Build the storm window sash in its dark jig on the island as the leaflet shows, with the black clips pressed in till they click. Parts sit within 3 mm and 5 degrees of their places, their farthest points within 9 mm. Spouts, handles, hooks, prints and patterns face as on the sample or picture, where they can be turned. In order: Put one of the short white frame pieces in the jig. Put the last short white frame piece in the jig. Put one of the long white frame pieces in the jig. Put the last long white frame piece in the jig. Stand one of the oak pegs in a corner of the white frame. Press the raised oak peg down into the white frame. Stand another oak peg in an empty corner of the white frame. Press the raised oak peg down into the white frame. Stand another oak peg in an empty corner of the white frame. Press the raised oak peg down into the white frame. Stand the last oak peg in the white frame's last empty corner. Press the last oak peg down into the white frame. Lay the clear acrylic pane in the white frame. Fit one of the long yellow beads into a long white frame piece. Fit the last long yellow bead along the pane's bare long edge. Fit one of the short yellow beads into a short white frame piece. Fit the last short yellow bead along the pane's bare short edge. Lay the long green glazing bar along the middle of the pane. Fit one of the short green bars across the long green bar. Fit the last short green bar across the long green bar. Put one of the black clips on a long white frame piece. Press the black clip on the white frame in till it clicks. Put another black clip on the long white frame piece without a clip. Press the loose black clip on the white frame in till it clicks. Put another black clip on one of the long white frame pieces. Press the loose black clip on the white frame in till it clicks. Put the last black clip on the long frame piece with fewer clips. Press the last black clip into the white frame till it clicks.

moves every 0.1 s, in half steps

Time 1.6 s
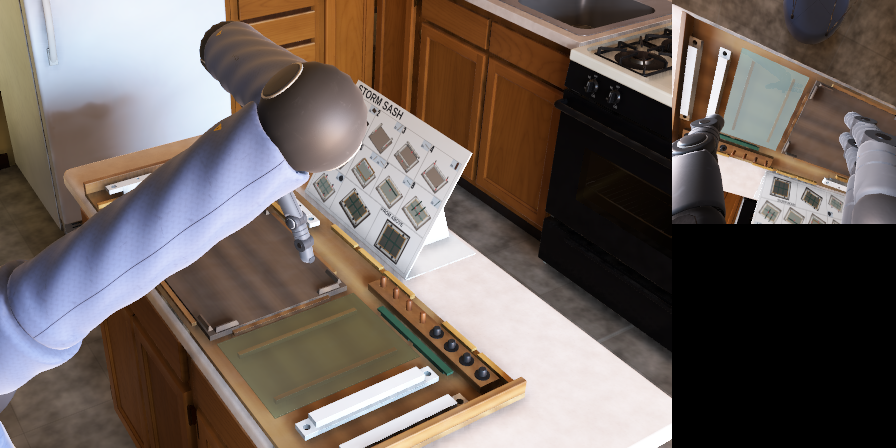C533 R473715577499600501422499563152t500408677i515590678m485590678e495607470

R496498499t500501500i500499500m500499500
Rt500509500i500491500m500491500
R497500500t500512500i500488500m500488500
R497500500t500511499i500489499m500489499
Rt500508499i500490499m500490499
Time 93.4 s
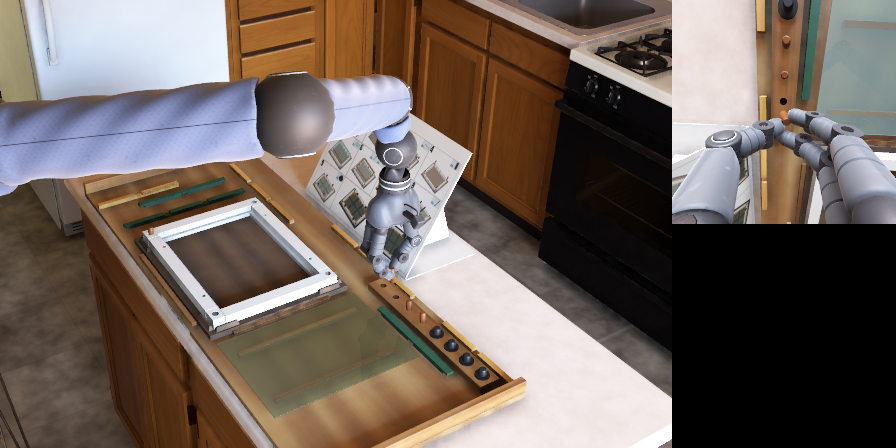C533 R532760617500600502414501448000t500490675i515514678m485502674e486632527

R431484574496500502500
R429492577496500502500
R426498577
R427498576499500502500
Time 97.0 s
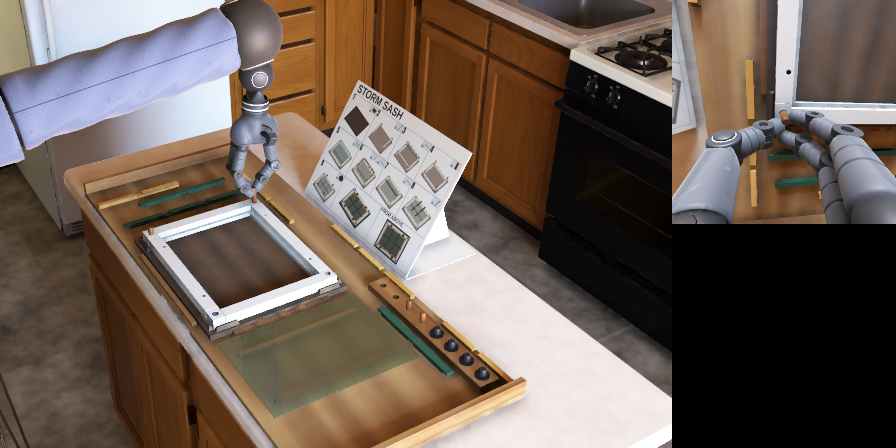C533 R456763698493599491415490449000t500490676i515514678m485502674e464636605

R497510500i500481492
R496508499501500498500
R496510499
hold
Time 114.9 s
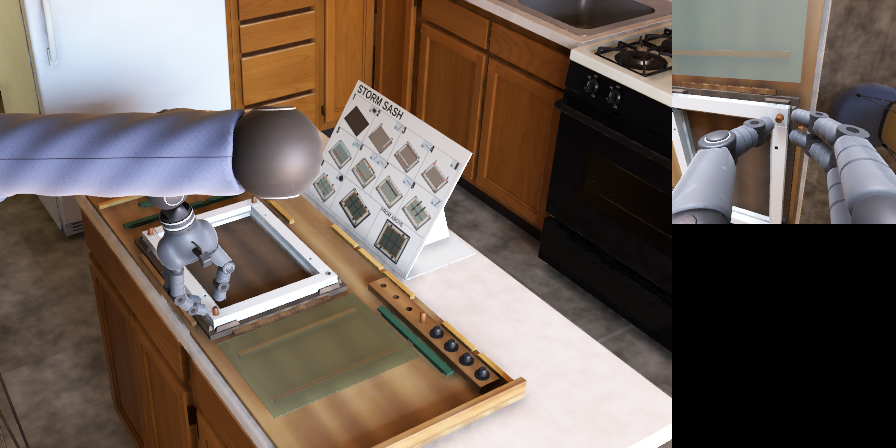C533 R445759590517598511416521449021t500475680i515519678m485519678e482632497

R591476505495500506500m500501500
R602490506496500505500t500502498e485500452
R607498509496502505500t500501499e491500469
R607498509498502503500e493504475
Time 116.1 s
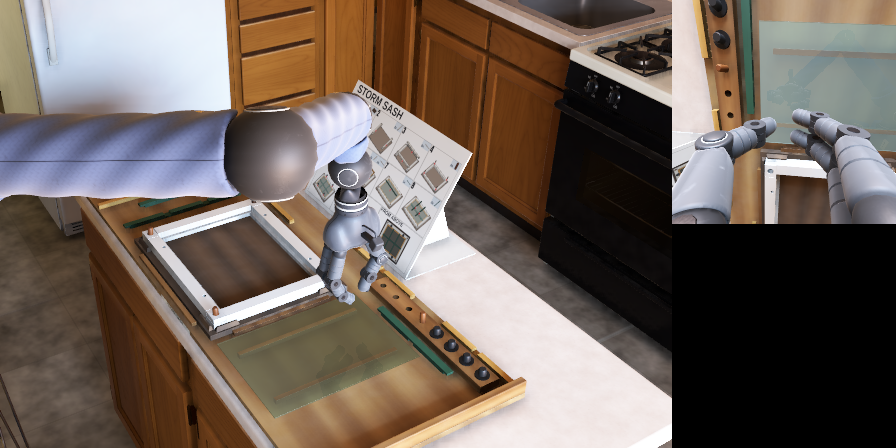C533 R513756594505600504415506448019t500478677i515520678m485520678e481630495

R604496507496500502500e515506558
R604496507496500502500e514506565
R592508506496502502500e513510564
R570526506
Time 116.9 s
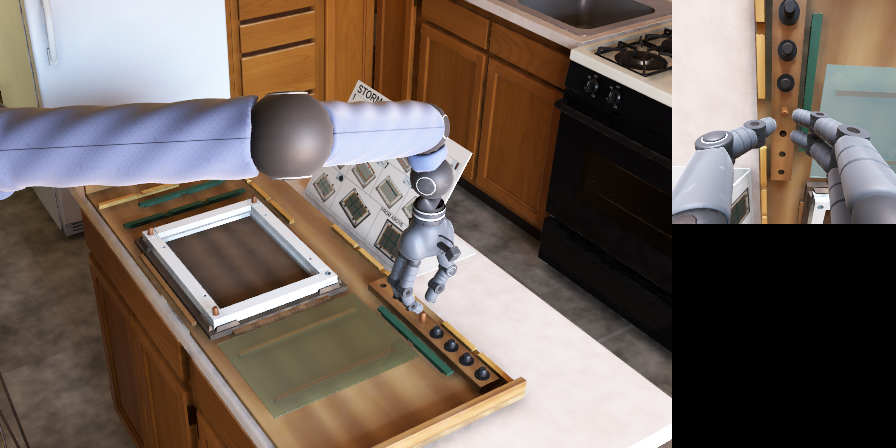C533 R546764596500600501414500448019t500478677i515520678m485520678e485635514

hold
hold
hold
hold
hold
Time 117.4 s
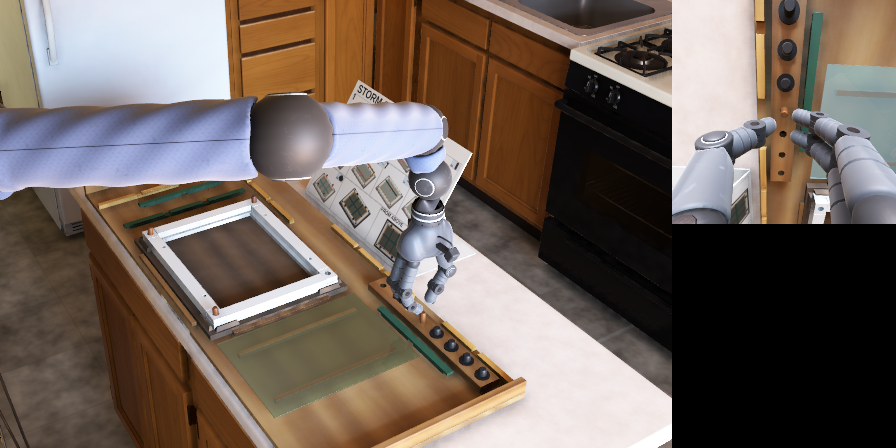C533 R546764596500600501414501448019t500478677i515520678m485520678e485635514

hold
R497504500
R497512500
R497522500
R497526500
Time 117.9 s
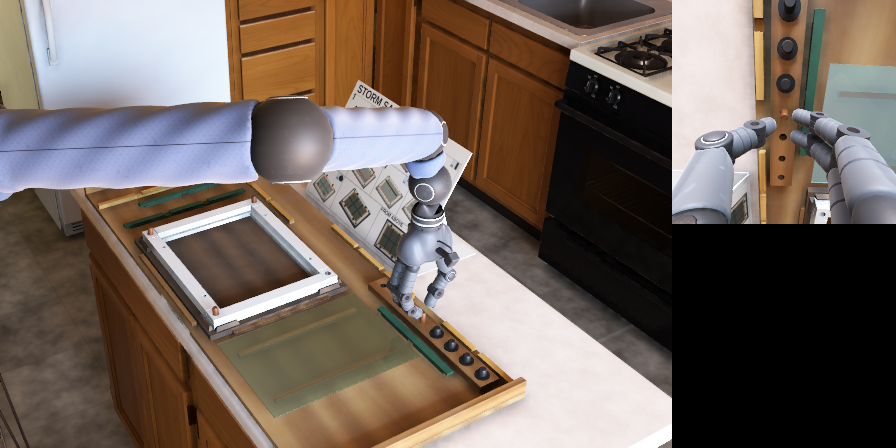C533 R546768596500600501414501448019t500478677i515520678m485520678e485637515

R497522500
R494514501
R494504501
hold
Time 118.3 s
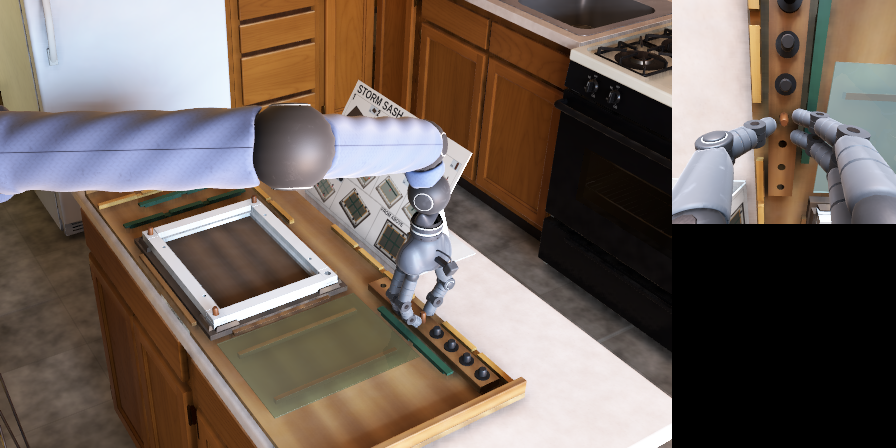C533 R546772596500600501414501448019t500478677i515520678m485520678e486639515

hold
Rt500505500i500495500m500495500
hold
Rt500505500i500495500m500495500
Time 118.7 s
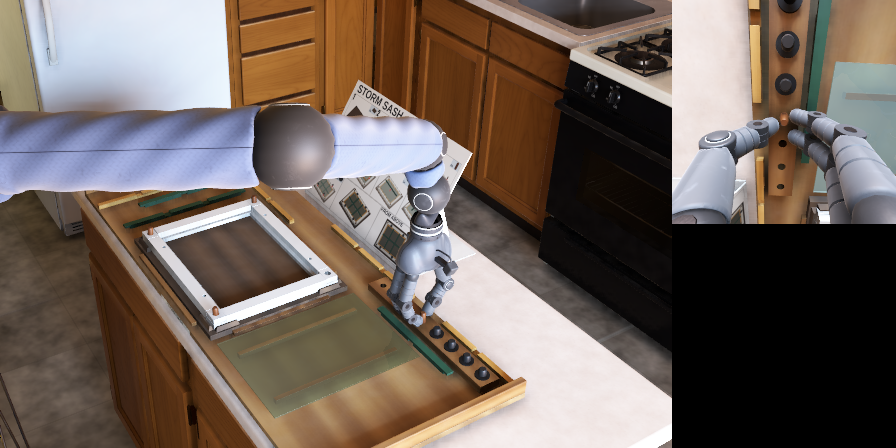C533 R546772596500600501414501448011t500483677i515516678m485516678e486639515

Rt500505500i500495500m500495500
Rt500505500i500495500m500495500
Rt500505500i500494500m500495500
Rt500500499i500500499m500495500
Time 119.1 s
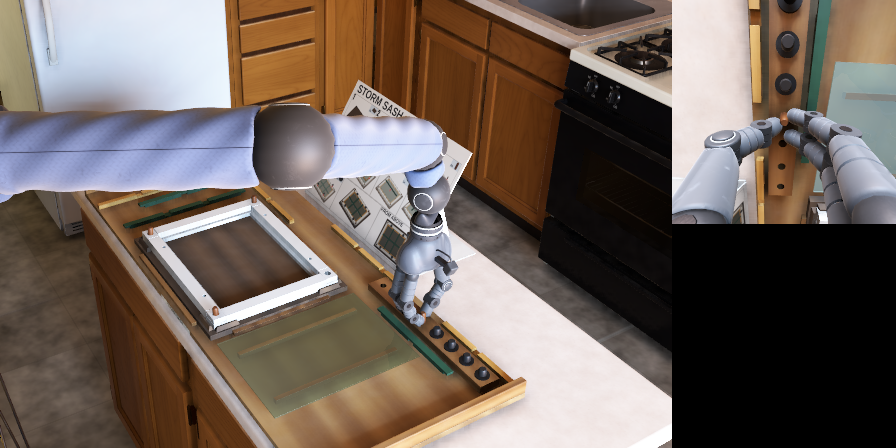C533 R546772596500600501414501448003t500486677i515513679m485511678e486639515

Rt500504498i500495498m500498499
Rt500511495i500490496m500494497
Rt500517492i500486494m500490494
Rt500517492i500484493m500490495
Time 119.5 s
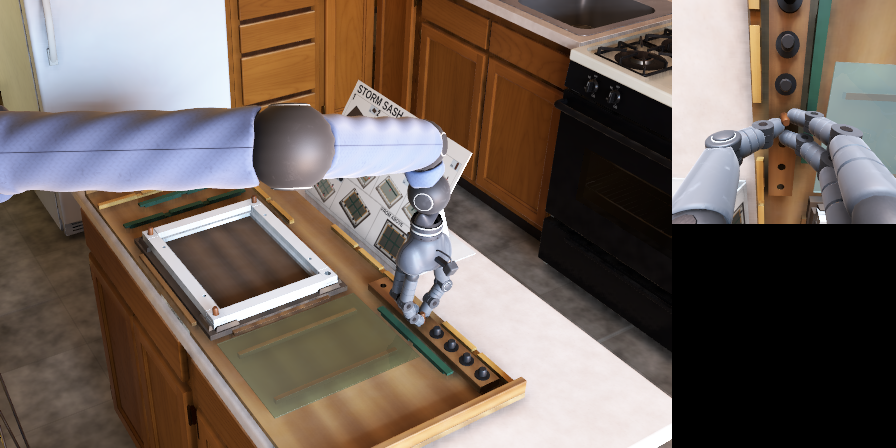C533 R546772596500600501414501448000t500490675i515514679m485503675e486639515

Rt500515493i500483493m500494497
Rt500514494
hold
hold
R497486500
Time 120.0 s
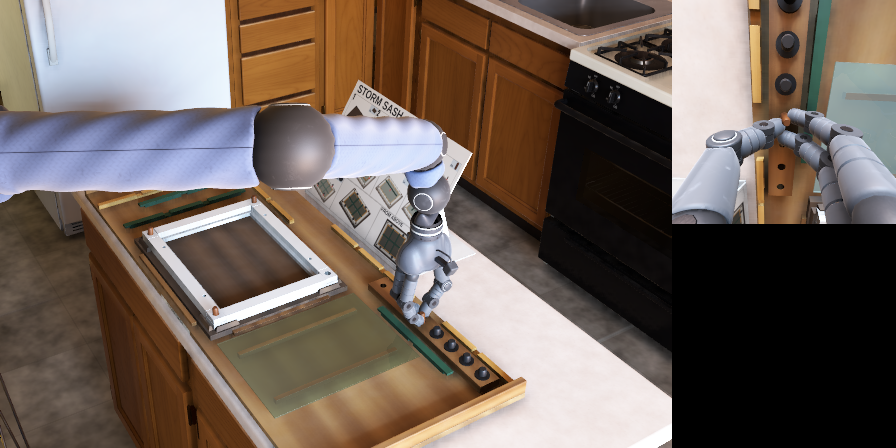C533 R546772596500600501414501448000t500490676i515514679m485502674e486639515

R496470502
R491450506
R482436511499500502500
R457444528498500503500e498472516
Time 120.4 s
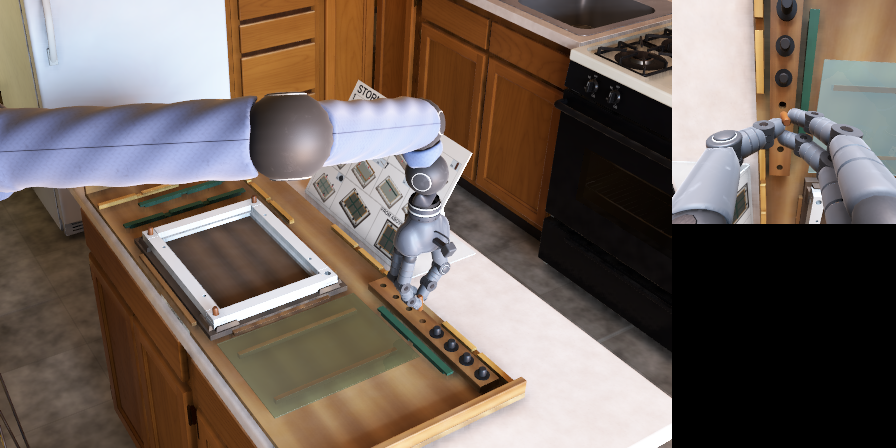C533 R543761598500600501414500448000t500490676i515514679m485502674e485635514

R431464551496500502500e501478533
R418482561493500502500
R414492563494500505500t500513494i500482492
R412498562494500505500
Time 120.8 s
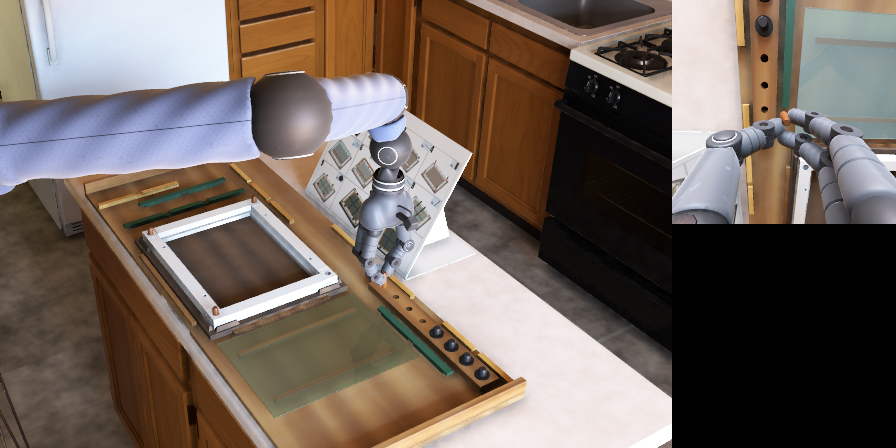C533 R525758611498600496414496448000t500490676i515514679m485502674e485631521

R412498562495500504500
R411496564495500504500e502500558
R412496562495500504500e500498564
R424500556495500504500
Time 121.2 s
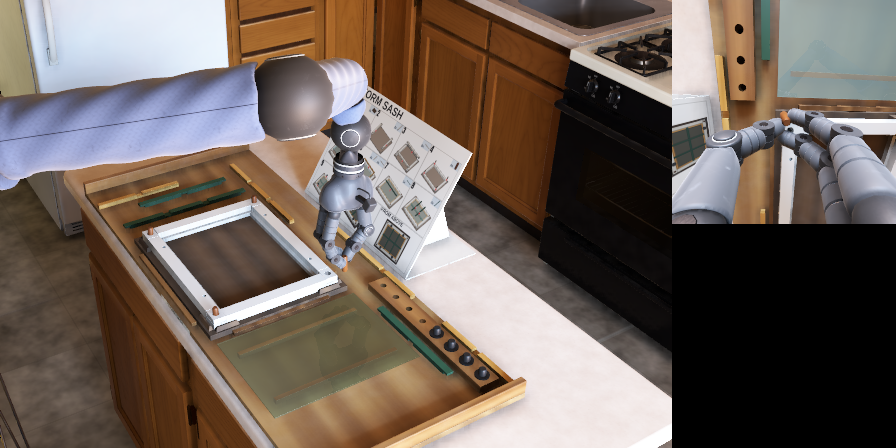C533 R508758623496600493414493449000t500490676i515514679m485502674e485630532

R440506545496500505500
R464514526
R484520508
hold
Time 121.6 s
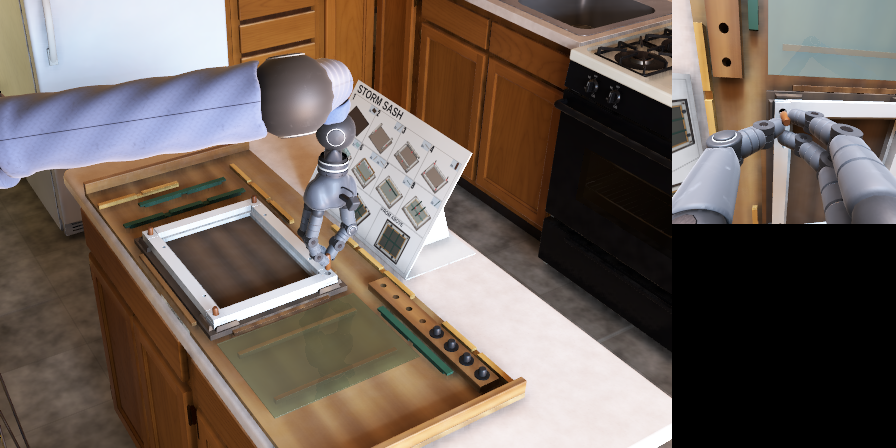C533 R500762629494599491415490449000t500490676i515514679m485502674e485633539

R496500499
hold
hold
hold
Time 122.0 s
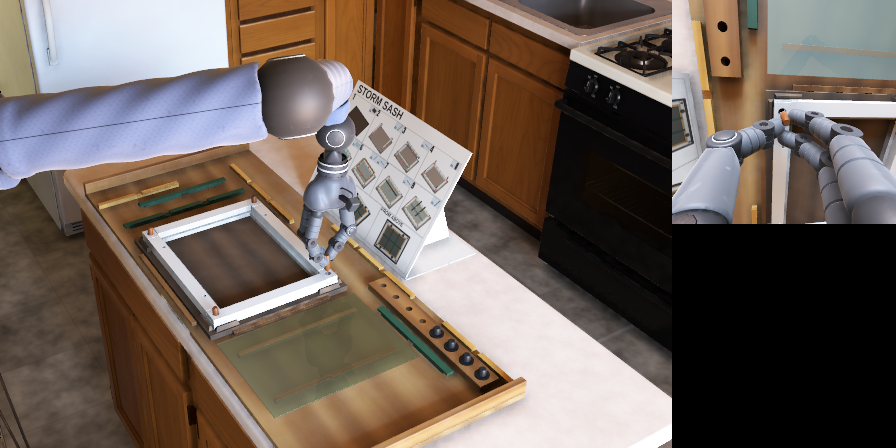C533 R499762629494599491415490449000t500490676i515514679m485502674e485633539

Rt500512494i500481491
hold
hold
hold
R499502502497500500500
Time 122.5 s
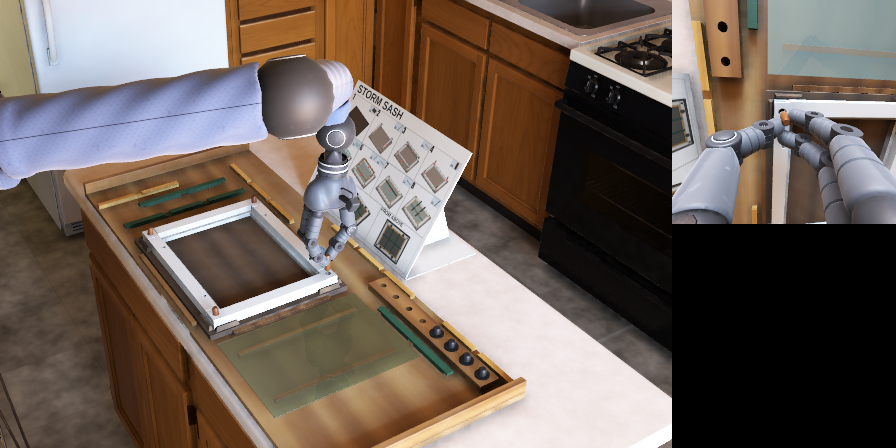C533 R499762629494599491415490449000t500490676i515513678m485502674e485633539

R499506502496500499500
R499510502
R497512500498500499500
R497512500
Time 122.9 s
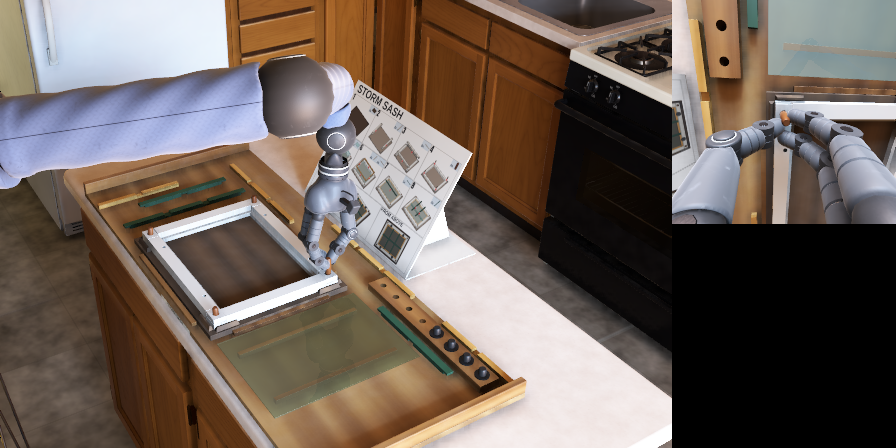C533 R500764630494599489415489449000t500490676i515513678m485502674e485634542

R497508500
R496506499
R496506499
hold
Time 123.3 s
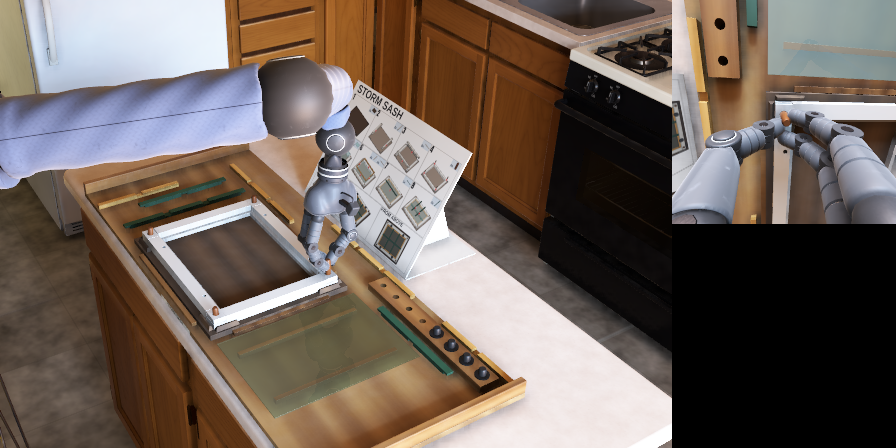C533 R500765630494599489415489449000t500490675i515514678m485502674e485635542

hold
Rt500509497i500485494m500497499
Rt500503499i500495499m500499500
Rt500499500i500501500m500501500
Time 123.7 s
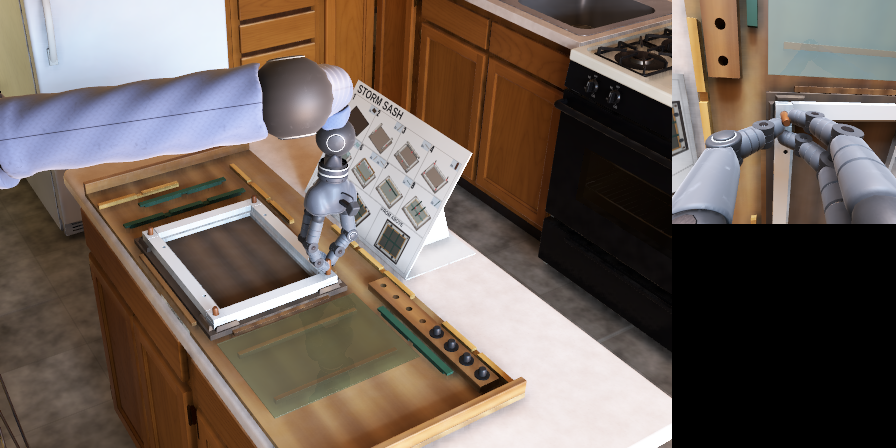C533 R500765630494599489415489449000t500490675i515514678m485503675e485635542

Rt500498500i500502500m500502500
Rt500497500i500503500m500504500
Rt500496500i500503500m500505500
Rt500493501i500504500m500510502
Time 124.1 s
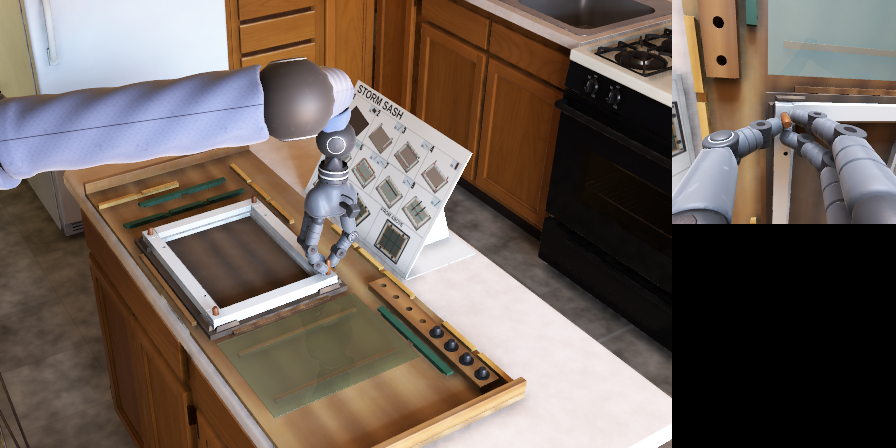C533 R500766629494599489415489449003t500486676i515517679m485506675e485635542

Ri500502500m500511503
Rm500509503
Rt500498500m500506501
R499496502m500503501
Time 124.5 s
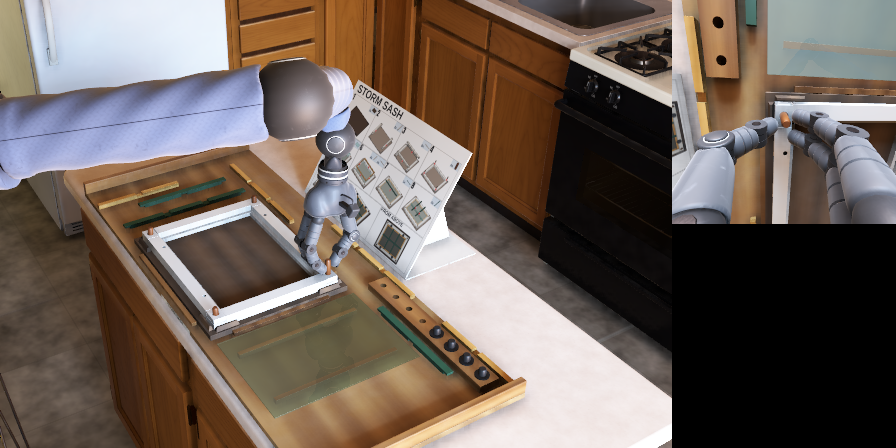C533 R500766629494599489415489449015t500481677i515519679m485516677e485635542

R497488500
R496478499
R492464497502500497500m500501500
R490460493506500492500e498476472
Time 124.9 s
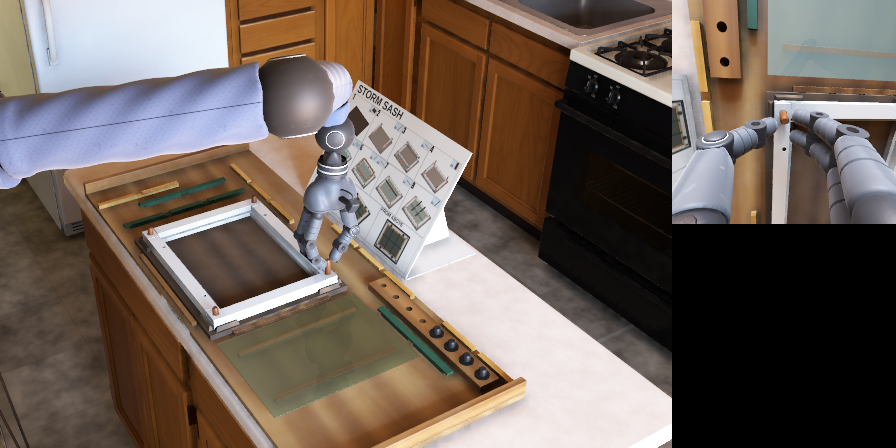C533 R500763629494599489415490449017t500480676i515519679m485518678e485633540

R486472485513498485500
R478490479520498480500
R475498477522500477500
R477498481522500477500
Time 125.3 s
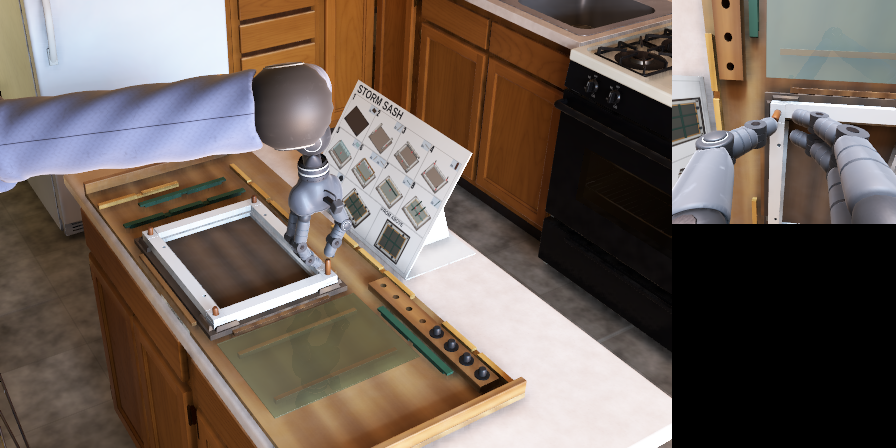C533 R496759625510600503415510448017t500480676i515519679m485519678e485631524

R484504488515500483500
R489512495509500491500
R493518500504500495500
R494520501
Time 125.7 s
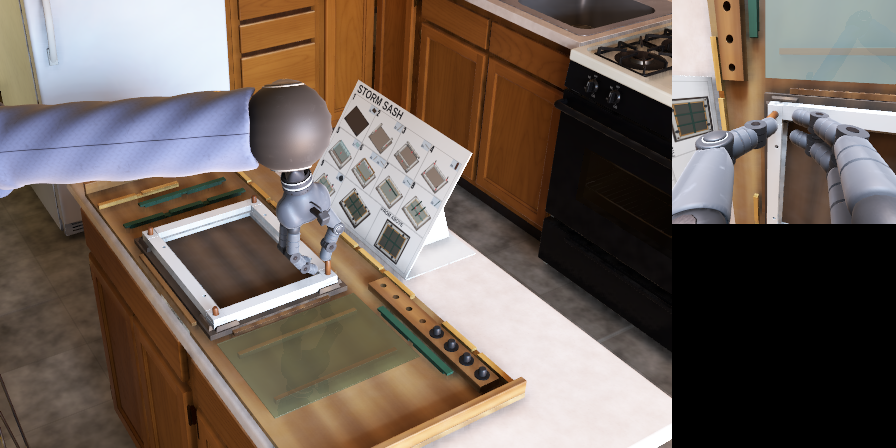C533 R494761624519598511416522450016t500480676i515519679m485519678e485633516

R494526498
R497532498t500499501
R497534498t500498502
R497532498e502516507
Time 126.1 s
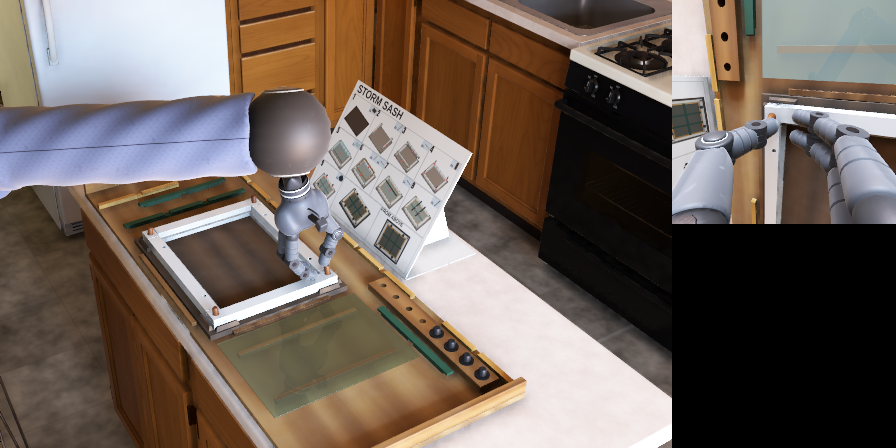C533 R494764624520597511417523450015t500481675i515519679m485519678e485636517

R497528500
R496530499t500496503
R496530499
Rt500495504
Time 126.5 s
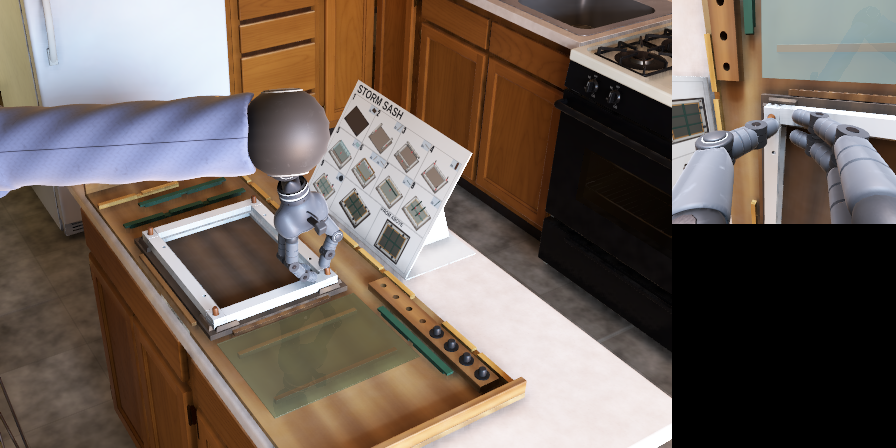C533 R494765624521597512417524450015t500482675i515519679m485519678e485636517

hold
R497530498497498508500
Rt500494504
Rt500494504
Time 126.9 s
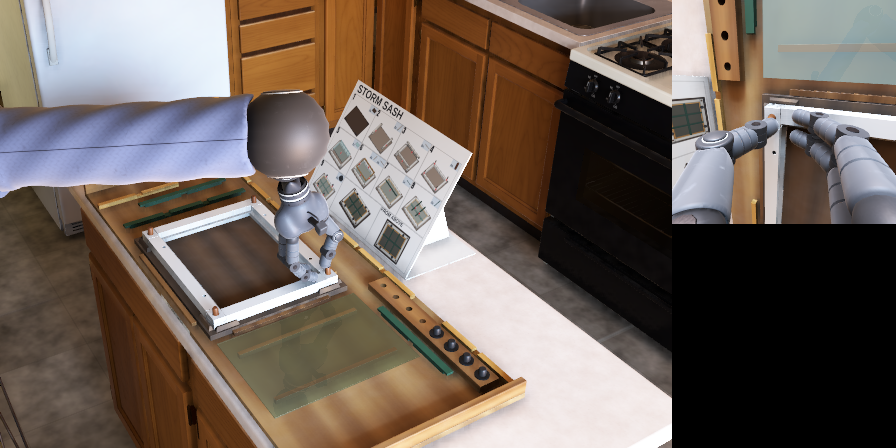C533 R495765624521597513417525450016t500481675i515519679m485519678e485636516

Rt500494504
R496520499t500494504
R496508499
R496488499t500495504
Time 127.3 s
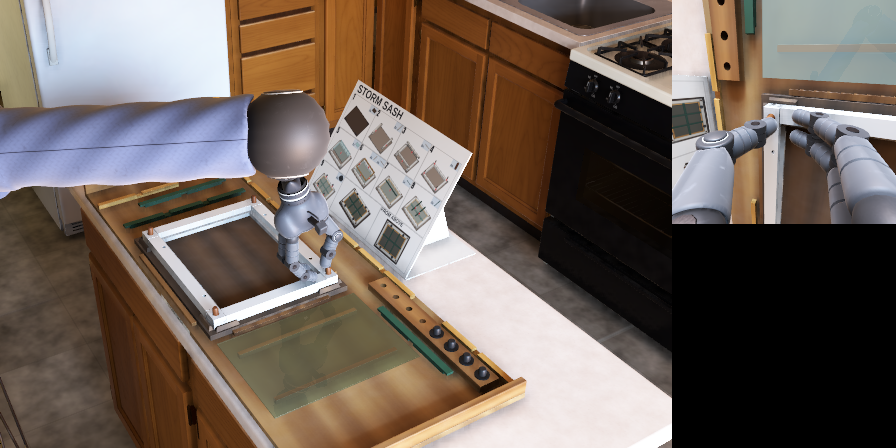C533 R494765624521597512417524450017t500479677i515520679m485519678e485636516

R497468500
R496458502t500501500
R493464500t500504497
R494482498t500504497e499490502
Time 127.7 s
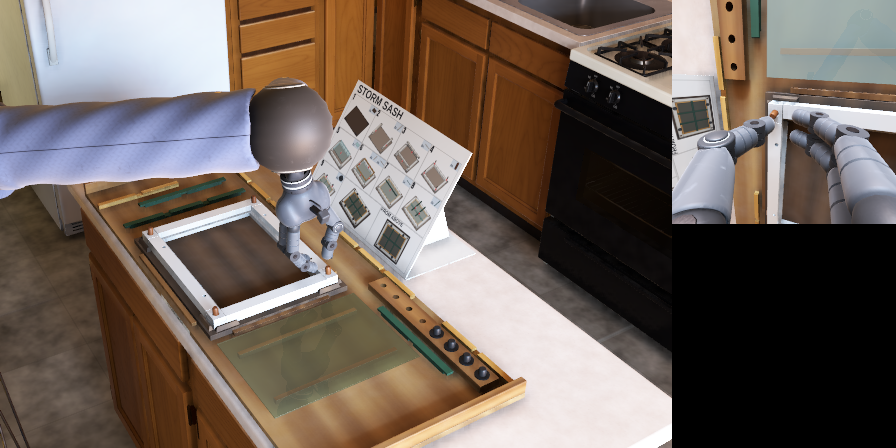C533 R494759624518598511417522449020t500477679i515519679m485519678e485632515

hold
Rt500501499
hold
hold
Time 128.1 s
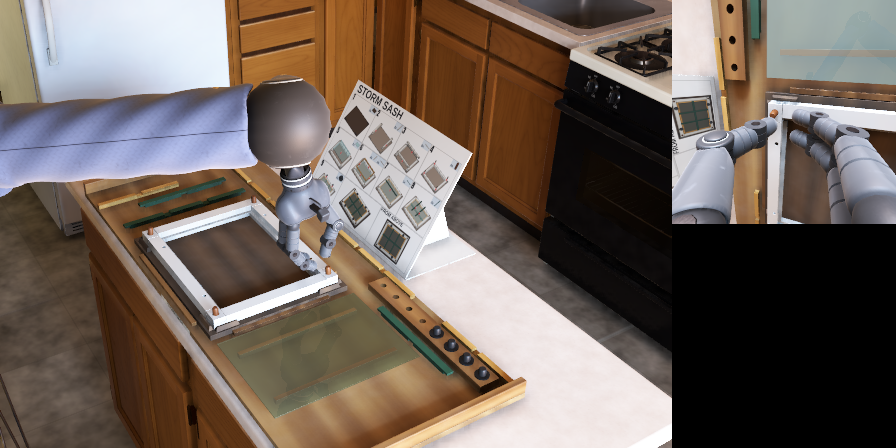C533 R494758623518598511416521449017t500479677i515519679m485519678e485631515

R496496499
hold
R496496499
hold
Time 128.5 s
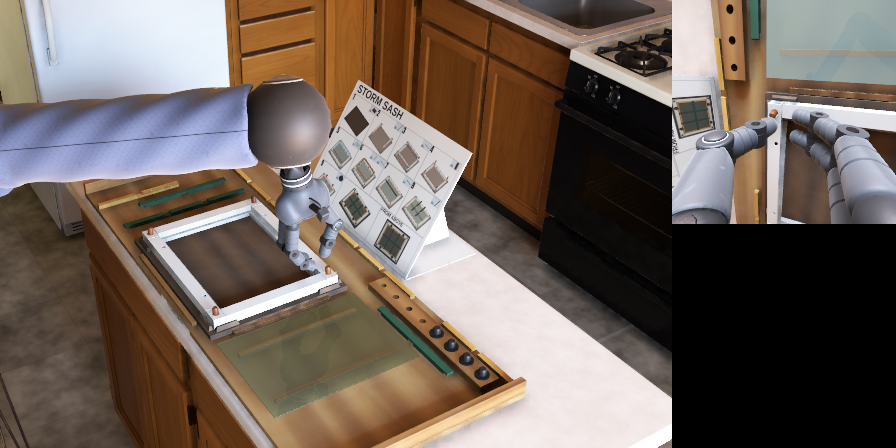C533 R494758623518598511417521449017t500480677i515519679m485519678e485631515

hold
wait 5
R499498502
hold
hold
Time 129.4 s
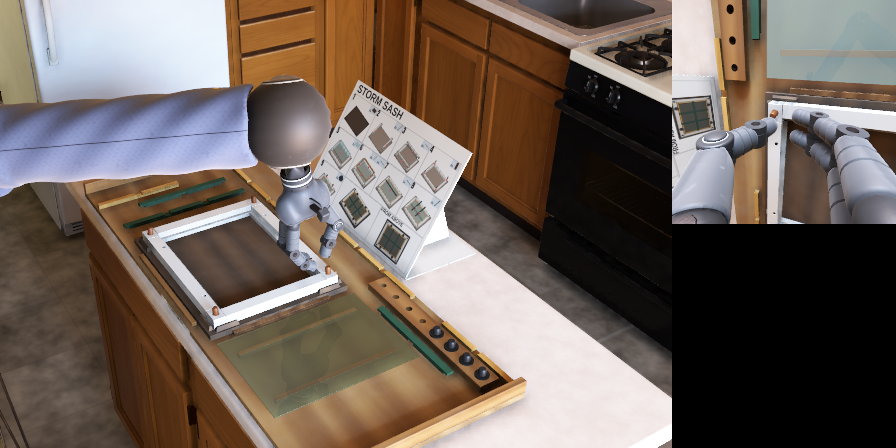C533 R494758623518598511416521449017t500480677i515519679m485519678e485631515

hold
Rt500496502i500503501m500503502
Rt500479506i500520505m500520506
Rt500456506i500545505m500540505
Rt500439499i500555500m500559499
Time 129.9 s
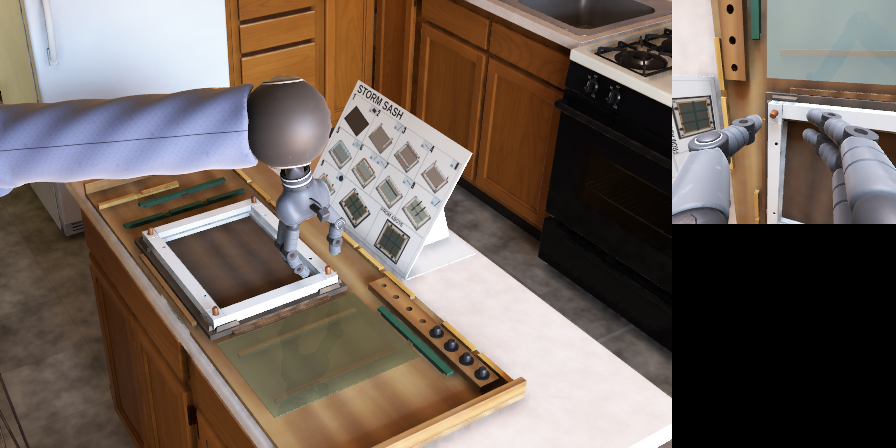C533 R494758623518598511416521449058t500458683i515540684m485538684e485631515

Ri500550494m500547495
Rt500473494i500531494m500533494
Rt500487495i500515496
Rt500493497
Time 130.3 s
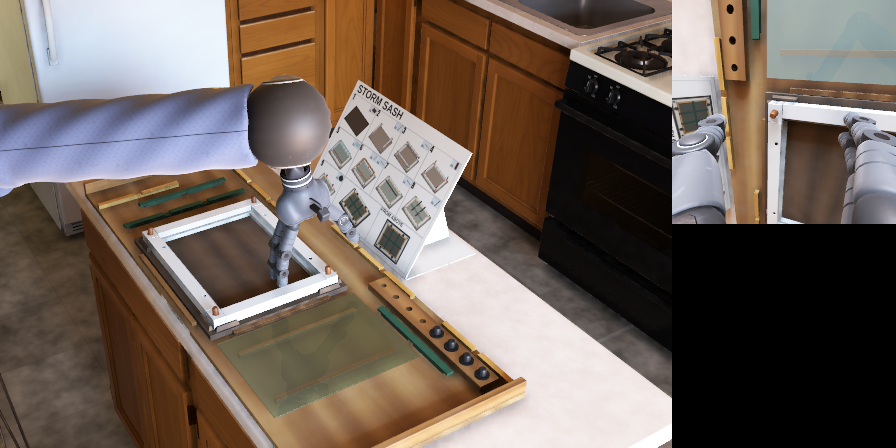C533 R494758623518598511416521449152t500409677i515590679m485590679e485631515

hold
R496492499t500508500i500492500m500492500
R495482496500498500500t500513501i500488500m500488500
R499480482501490498500t500512500i500489499m500489499
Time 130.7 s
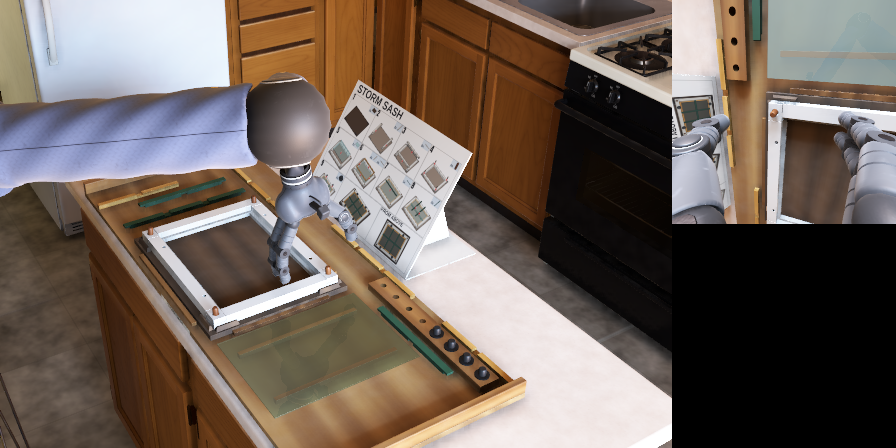C533 R494756623518598511417521448140t500418677i515580679m485580679e484630514

R500486460501478498500t500509499i500490499m500490499
R499494444501468498500t500507500i500489500m500489500
R500496438503464500500t500506500i500488500m500488500
R502496437503464500500t500506500i500488500m500488500e479510407
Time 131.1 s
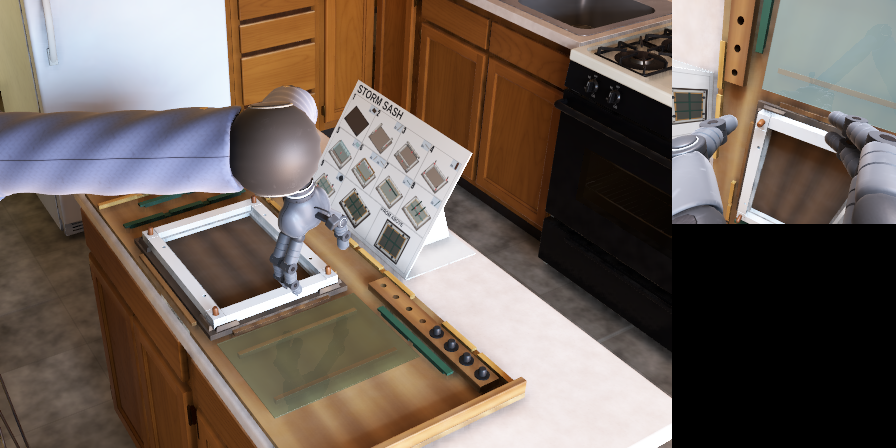C533 R495755612516597516430523432120t500426677i515568678m485569678e482631498

R502498437503464500500t500507500i500488500m500489500e475506409
R499500440503464500500t500507500i500488500m500488500e473514411
R502498440503464500500t500508500i500488500m500488500
R503500438503464500500t500509500i500488499m500488500
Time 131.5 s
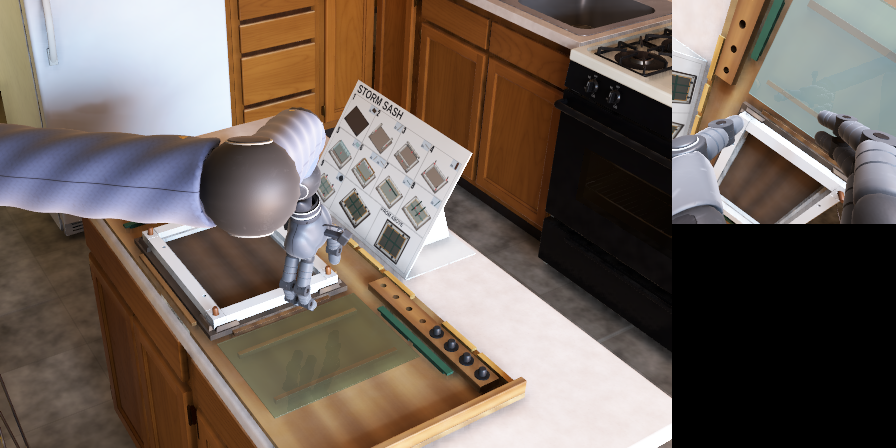C533 R496755596511597523455526414093t500436677i515552678m485552678e476633478

R505504439503464500500t500509500i500488493m500488494
R505506442503464500500t500510499i500488487m500488488
R510506443503464500500t500509499i500488484m500487483e468538432
R511508444503464500500t500510499i500489489m500489488e469538438
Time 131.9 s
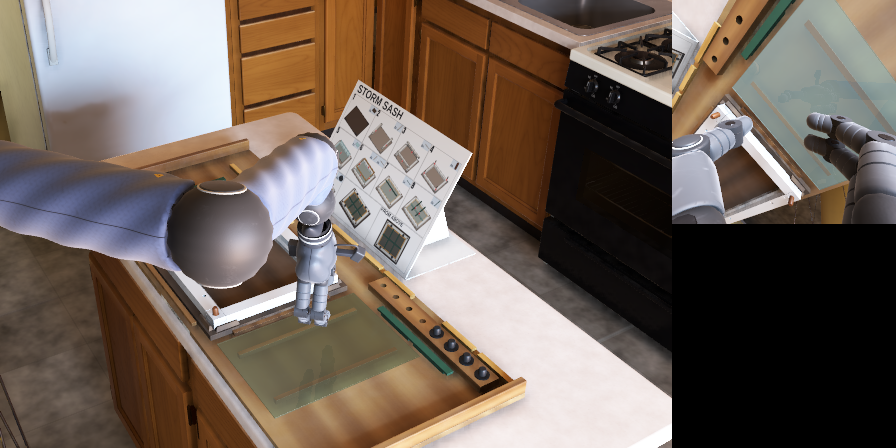C533 R498757583505596527481528406064t500448676i515535663m485535664e469639462

R511510444503464500500t500512491i500490495m500490494
R513510445503464500500t500512486i500490498m500491498
R515514446503464500500t500512484i500494499m500494499
R516516447503464500500t500510491i500495500m500495500
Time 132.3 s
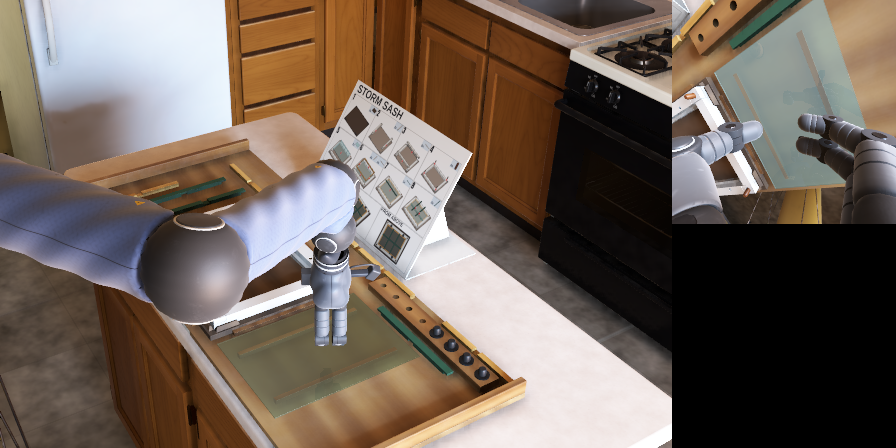C533 R502761571497595530508530405038t500464661i515525660m485526660e463643452

R518518449502466501500t500508496
R518518449502464501500t500506499i500498500
R518518449503464500500t500505500
R517518450503466500500t500506500m500499500e494516491
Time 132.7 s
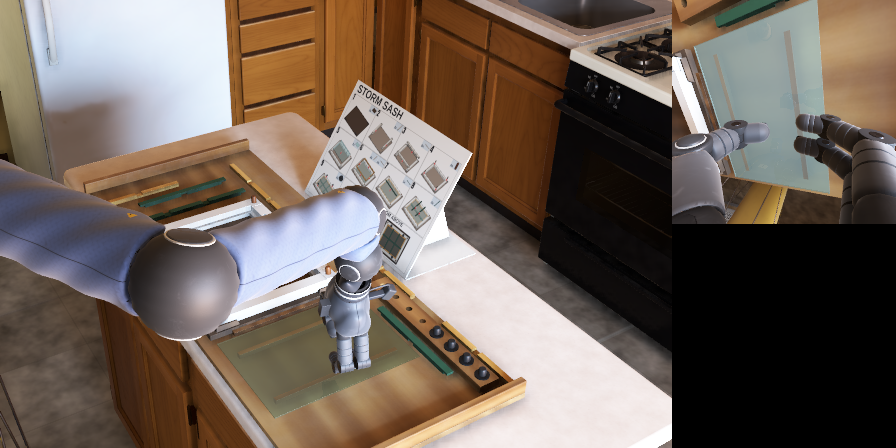C533 R506766559488595530534532412028t500472659i515523660m485523660e460646447

R517516453501466498500t500504499i500498499m500498499
R514512461500472500500t500503500i500499500m500499500
R509506474500482500500t500502499i500497499m500497499
R502504487500490500500t500501500i500501500m500501500
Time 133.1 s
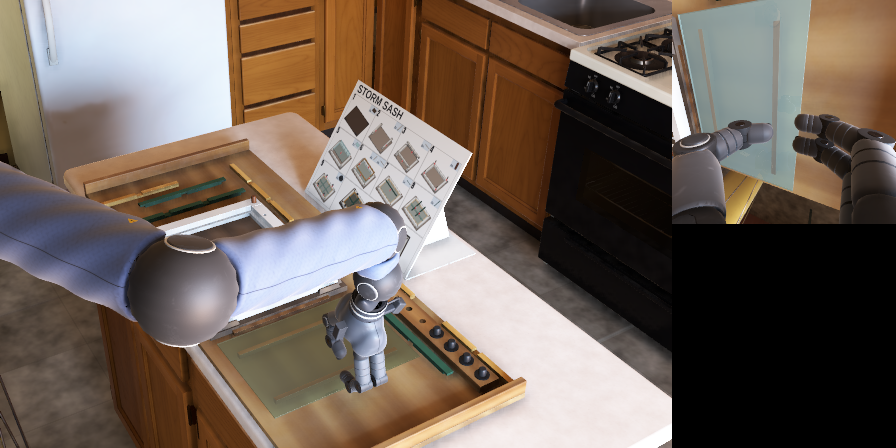C533 R510769551483594529549533420022t500476658i515521660m485521660e460647447

R498500496500496500500m500501500
R497496500
hold
hold
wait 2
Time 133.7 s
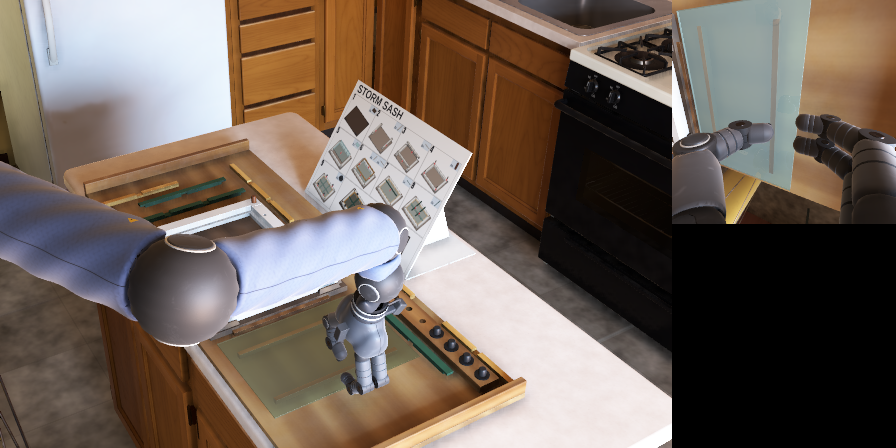C533 R510769551483594528550533420024t500476658i515523660m485523660e460647447

hold
R497506500
R497518500
R497530500
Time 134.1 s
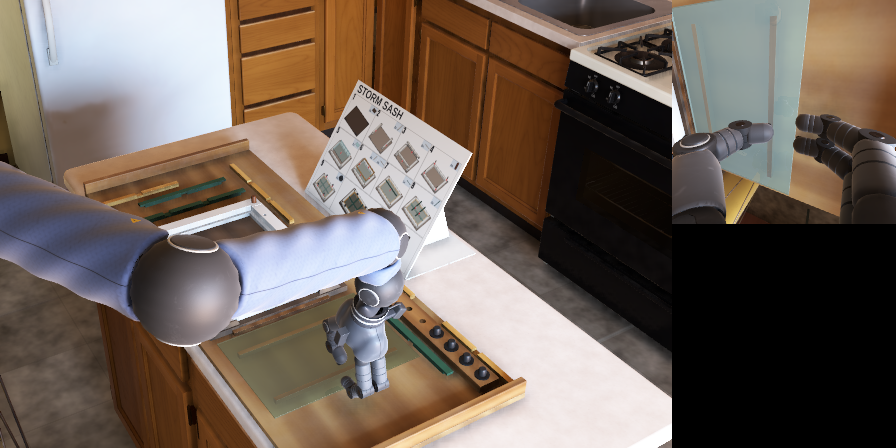C533 R510772551483594528550533420024t500476658i515523660m485523660e460648448

R497534500503500500500
R499528502508500503500
R497518500511502505500
R495506504509502504500
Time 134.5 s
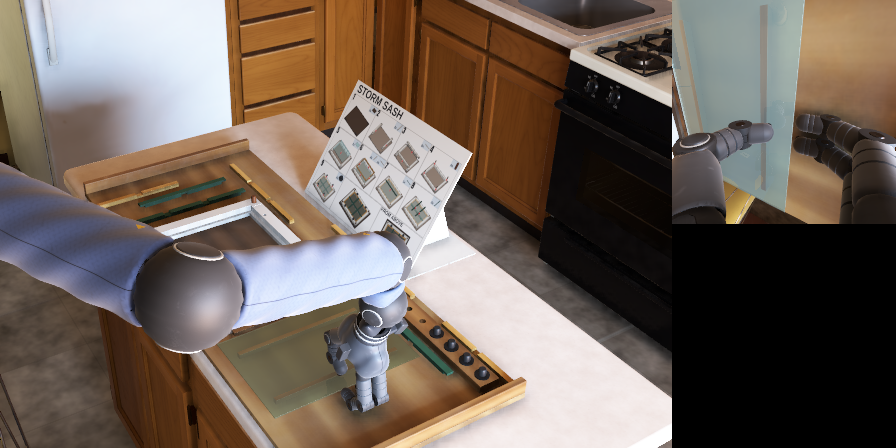C533 R510778551480592534549539422023t500476658i515522659m485522660e461650448

R492498507506500502500
R491498509505500504500i500500501
R491496509505500504500
R492494507509500504500
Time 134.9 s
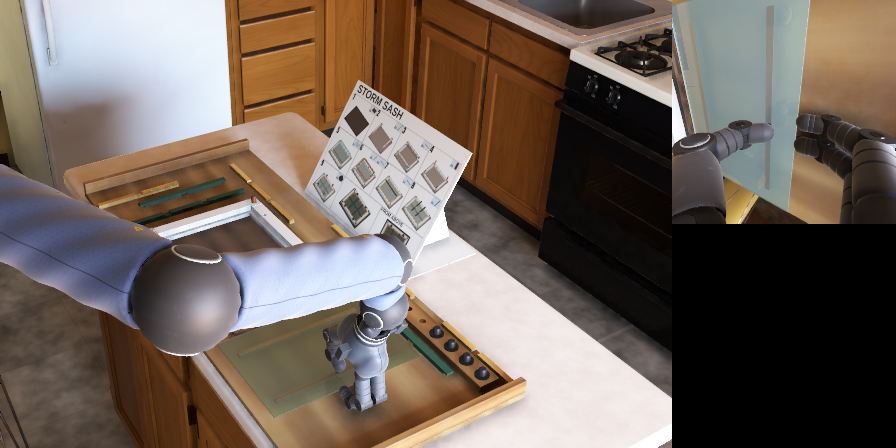C533 R509777553478590537548543423025t500476658i515523660m485523660e460651448

R494492505511500505500m500499500
R494488505511500508500
R494482505515500511500
R496478505514500508500m500498500
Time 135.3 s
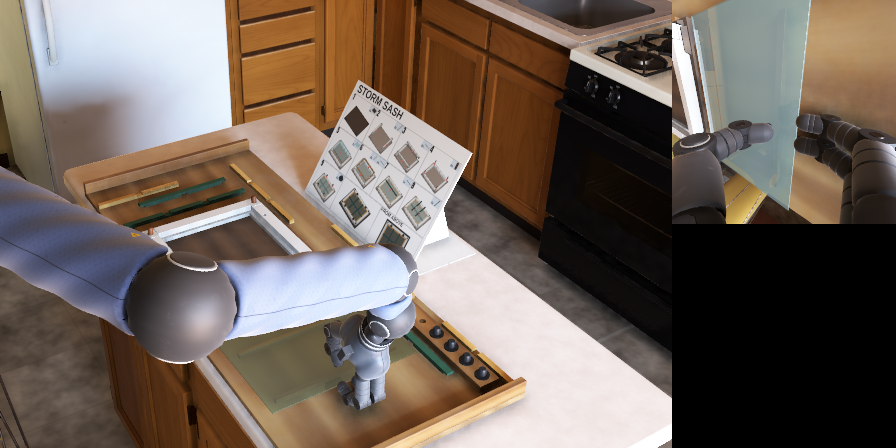C533 R508775554473585545545552428024t500476658i515523661m485523660e459652446

R496476502512500507500i500499500
R495476504511500505500
R495480504506500505500
R496486502503500502500
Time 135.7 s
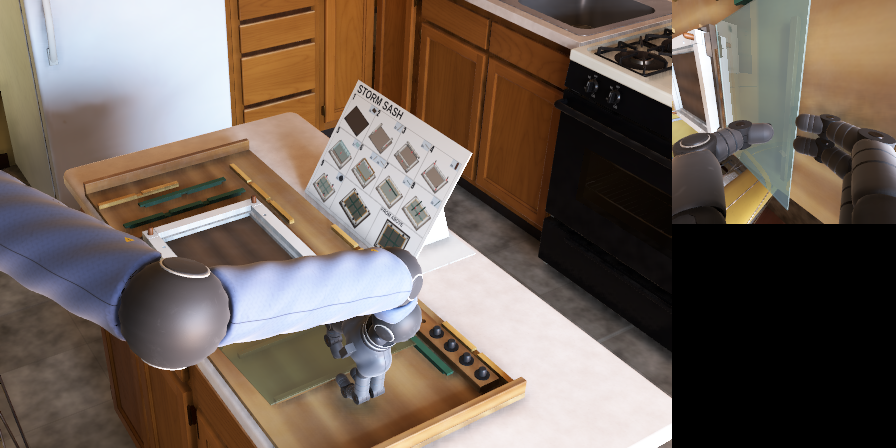C533 R508771554469581550543559431024t500476658i515523661m485522661e458652444

Rm500499499
hold
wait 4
R495486504502500501500
R491474509503500502500
